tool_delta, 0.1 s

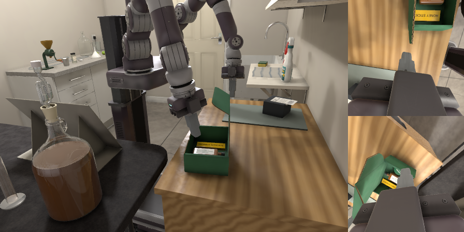R 46 310 596, 22 97 2, -88 21 -44, 0. L 242 326 964, -8 94 -33, -93 5 37, 0. Base. Camera 519, -2 40 92, 100 5 0

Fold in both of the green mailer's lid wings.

R535484515500499526500 L502500500500500500500 B500500500
